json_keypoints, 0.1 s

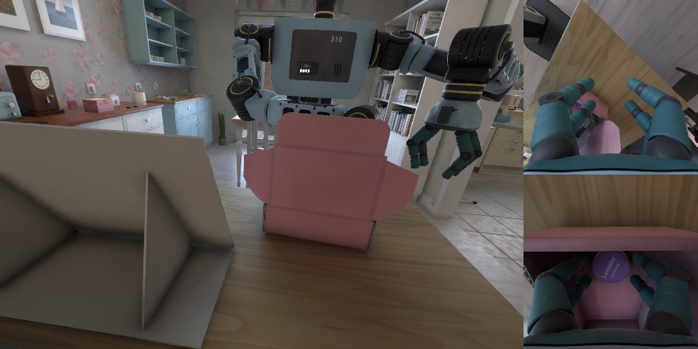R 471 42 30, 0 0 -100, 99 -15 0, 58, tips 18 -37 131, 19 37 131, -19 37 131, -19 -37 131. L 468 216 170, 0 0 -100, 81 59 0, 43, tips 19 30 131, 19 -30 131, -19 -30 131, -19 30 131. Base. Camera 958 -128 323, -92 -4 -38, -7 100 5
{"right": {"points": [471.0, 41.8, 150.5, 432.3, 47.5, 30.4, 509.9, 35.5, 30.5], "thumb": [18.2, -37.4, 131.3], "index": [18.6, 37.3, 131.0], "middle": [-18.6, 37.1, 131.1], "ring": [-18.6, -37.3, 131.1]}, "left": {"points": [468.2, 215.6, 290.5, 493.7, 234.2, 170.5, 442.5, 197.1, 170.5], "thumb": [18.6, 29.6, 131.0], "index": [18.6, -29.7, 131.2], "middle": [-18.6, -30.2, 131.3], "ring": [-18.6, 30.1, 131.4]}, "base": [0.0, 0.0, 0.000]}

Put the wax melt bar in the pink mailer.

{"right": {"points": [467.7, 28.8, 211.1, 428.7, 33.3, 91.1, 506.7, 23.6, 91.1], "thumb": [18.7, -38.0, 131.0], "index": [18.6, 37.5, 131.0], "middle": [-18.6, 36.9, 131.1]}, "left": {"points": [468.1, 215.4, 290.7, 493.8, 234.2, 170.7, 442.2, 196.8, 170.7], "thumb": [18.6, 29.9, 131.0], "index": [18.6, -30.2, 131.5], "middle": [-18.6, -30.8, 131.2], "ring": [-18.6, 30.7, 131.3]}, "base": [0.0, -0.1, 0.000]}
